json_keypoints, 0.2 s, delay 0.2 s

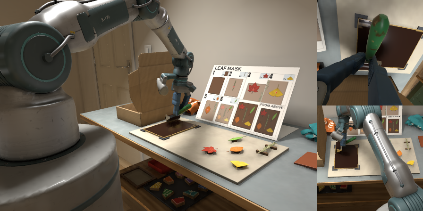R 724 67 869, -6 14 -99, -89 44 11, 13. Base. Camera -198 -445 1176, 81 54 -25, 54 -84 -6
{"arm": {"points": [730.9, 49.9, 988.1, 739.0, 59.3, 867.6, 709.5, 74.0, 871.4]}, "base": [0.0, 0.0, 0.000]}

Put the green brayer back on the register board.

{"arm": {"points": [711.4, -6.6, 981.1, 715.1, 5.1, 861.1, 694.0, 15.6, 863.9]}, "base": [0.0, 0.1, 0.000]}
